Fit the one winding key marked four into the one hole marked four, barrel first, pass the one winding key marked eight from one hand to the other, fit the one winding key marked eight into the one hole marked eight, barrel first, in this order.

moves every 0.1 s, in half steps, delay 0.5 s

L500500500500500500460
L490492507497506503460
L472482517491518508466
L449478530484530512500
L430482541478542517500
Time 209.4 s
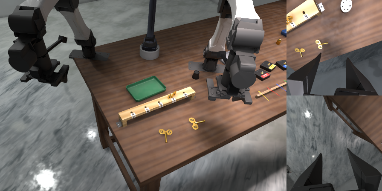C544 R421637413500600499599500484075 L568637391500600500599500485075

L419492551475548520500
L413504559473552521500
L412520560473552521500
L415538558475550520500
L423548552476546518500
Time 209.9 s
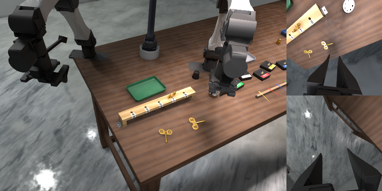C544 R421637413500600499599500484075 L563635394495600495597503474026

L437552546481538515500
L450546534485528511500
L465540524490520507500
L479526513493512504500
L490512507
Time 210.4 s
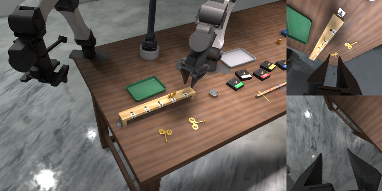C544 R421637413500600499599500484075 L541639407471594480574509434026

L497504503499502501500
hold
hold
hold
L500516497497498497500
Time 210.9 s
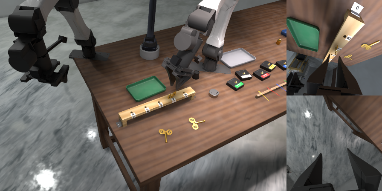C544 R421637413500600499599500484075 L532648413460589477560506420026

L503532495496496496500
L505538493496494493500
L503532495497494494500
L502520496497496497500
L501510499
hold
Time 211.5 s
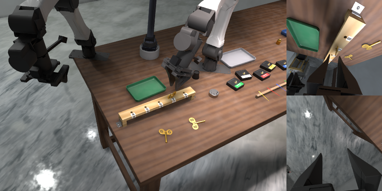C544 R421637413500600499599500484075 L532649413461589476560505420026

hold
L500500500500500500474
hold
hold
hold
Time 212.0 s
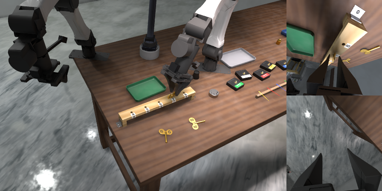C544 R421637413500600499599500484075 L533655412465590473563501422026

hold
hold
hold
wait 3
L499478499
L497454497
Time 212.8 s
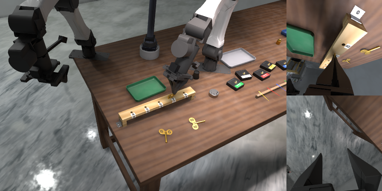C544 R421637413500600499599500484075 L533655412465590473563502422001

L496436496
L489436494
L460452477
L427472458500498503500
L408488448
L400494445
L400496445500498500500
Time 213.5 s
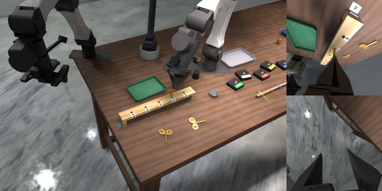C544 R421637413500600499599500484075 L532647412465590474563502422001

L401498446501498501500
L409498450
L422500455
L445506469500498500500
L464514481
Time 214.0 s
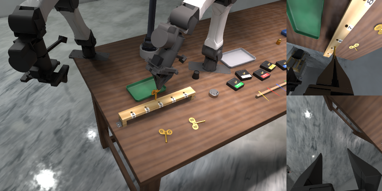C544 R421637413500600499599500484075 L514641402464590474563502423001

L484512491
hold
hold
L497500497
hold
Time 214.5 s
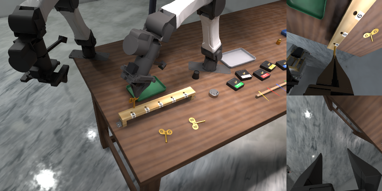C544 R421637413500600499599500484075 L496641392464590474564503424001

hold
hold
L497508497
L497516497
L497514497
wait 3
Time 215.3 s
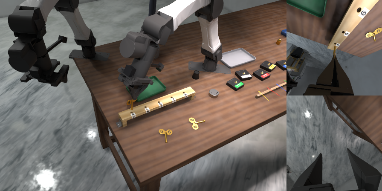C544 R421637413500600499599500484075 L495642392464590474564504424001

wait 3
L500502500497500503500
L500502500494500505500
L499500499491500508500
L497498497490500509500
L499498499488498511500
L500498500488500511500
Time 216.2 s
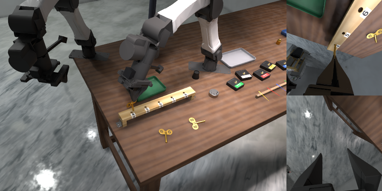C544 R421637413500600499599500484075 L495644391464590474564504424001

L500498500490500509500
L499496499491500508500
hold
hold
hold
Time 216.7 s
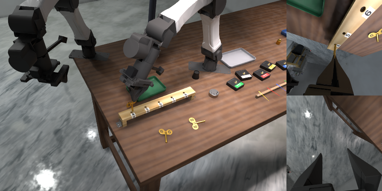C544 R421637413500600499599500484075 L495645391460586469564503423001

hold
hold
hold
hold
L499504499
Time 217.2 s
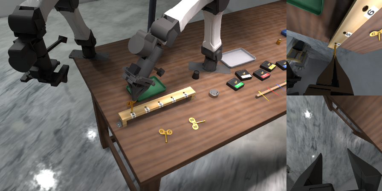C544 R421637413500600499599500484075 L495645392454581464564502423001

L497508500
hold
L497502497
hold
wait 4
L502502496
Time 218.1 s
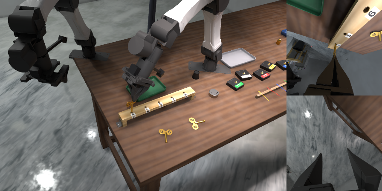C544 R421637413500600499599500484075 L494646392454581464564502423001

L502504493
L500510494
L499510496
L499508499
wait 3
L500522500500500500500
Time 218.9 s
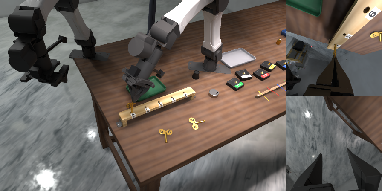C544 R421637413500600499599500484075 L495647391455581464564502423001

L500540503
L500546506
L500540506
L500526503501500499500
L500512503
hold
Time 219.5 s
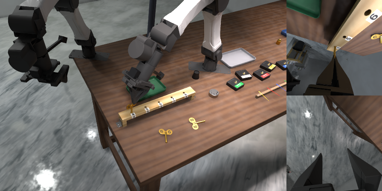C544 R421637413500600499599500484075 L495650391455581464564502423001

hold
L503504503503500500523
L501502501
L500500503
L500500503
hold
